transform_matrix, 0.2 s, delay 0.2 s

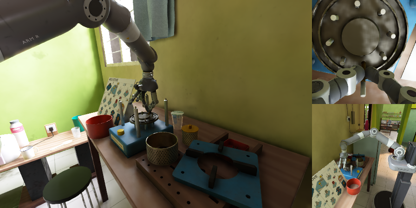R 739 131 155, -1 9 -100, -9 99 9, 0, tips 0 -11 176, 30 123 158, 0 11 178, -30 124 157. Base. Camera 233 -449 400, 67 69 -28, 70 -71 -7
matrix: -0.996 -0.092 -0.006 0.739 -0.092 0.992 0.086 0.131 -0.002 0.086 -0.996 0.155; gripper: 0.000; thumb: 0.000 -0.011 0.176; index: 0.030 0.123 0.158; middle: 0.000 0.011 0.178; ring: -0.030 0.124 0.157
base: 0.000 0.000 0.000

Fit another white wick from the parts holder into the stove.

matrix: -0.996 -0.092 -0.006 0.739 -0.092 0.992 0.085 0.131 -0.002 0.086 -0.996 0.158; thumb: 0.000 -0.007 0.172; index: 0.030 0.120 0.160; middle: 0.000 -0.001 0.172; ring: -0.030 0.122 0.159
